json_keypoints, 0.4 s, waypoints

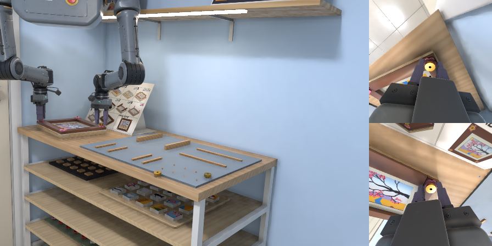R 280 -143 60, 0 -1 -100, -30 -95 1, 33. L 380 176 59, 0 0 -100, 100 -5 0, 33. Base. Camera -1482 -280 402, 97 -16 -18, -15 -99 6
{"right": {"points": [280.0, -142.0, 180.3, 287.8, -117.2, 60.2, 271.6, -168.0, 60.5]}, "left": {"points": [380.3, 176.4, 179.1, 406.9, 174.8, 59.1, 353.7, 177.2, 59.1]}, "base": [0.0, 0.0, 0.000]}

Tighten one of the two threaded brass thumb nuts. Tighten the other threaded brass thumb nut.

{"right": {"points": [280.8, -142.4, 180.4, 283.6, -133.4, 60.3, 277.3, -152.7, 60.4]}, "left": {"points": [380.4, 176.3, 179.0, 390.5, 175.5, 59.0, 370.2, 176.6, 59.0]}, "base": [-0.2, -0.1, 0.000]}
